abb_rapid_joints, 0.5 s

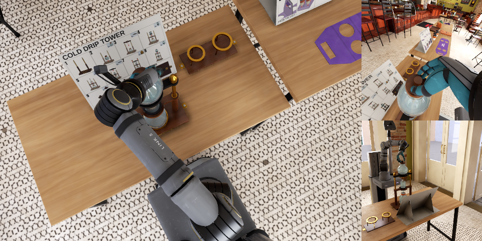R joints 32 -12 45 96 -32 76 121, 454 20 503, 54 6 -84, -2 -100 -8, 32, tips 13 17 105, 18 61 105, 3 61 106. Torso joints 572. Base. Camera 136 74 1210, 21 -12 -97, -48 -88 0
MoveAbsJ [31.7,-12.3,45.4,96.0,-32.1,75.7,121.3], vmax, fine, tool0;
g_MoveTo 31.7;
Set_thumb [12.7,16.9,104.8];
Set_index [18.2,61.2,105.5];
Set_middle [3.2,61.3,105.7];
Set_torso [572.2];
Set_base [0.0,0.0,0.0];

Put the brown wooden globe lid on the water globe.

MoveAbsJ [28.5,-24.1,35.6,93.2,-23.4,83.4,109.0], vmax, fine, tool0;
g_MoveTo 70.2;
Set_thumb [12.6,-2.1,104.8];
Set_index [18.2,80.7,105.5];
Set_middle [3.7,81.1,105.8];
